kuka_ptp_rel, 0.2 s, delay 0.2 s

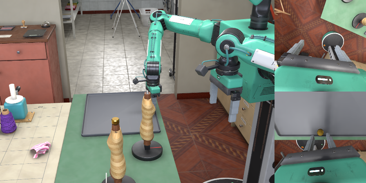R joints 96 58 -123 125 75 -65 70, 433 -274 883, 0 0 -100, -1 -100 0, 41. L joints 151 74 -127 117 113 -103 40, 431 416 1227, 0 0 -100, 0 -100 0, 110. Torso joints 682. Base. Camera 906 1199 1714, -23 -87 -44, -97 26 -1

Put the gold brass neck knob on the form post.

R: PTP_REL {A1 -2.80, A2 -0.96, A3 -0.39, A4 -1.75, A5 -2.35, A6 1.82, A7 0.50}
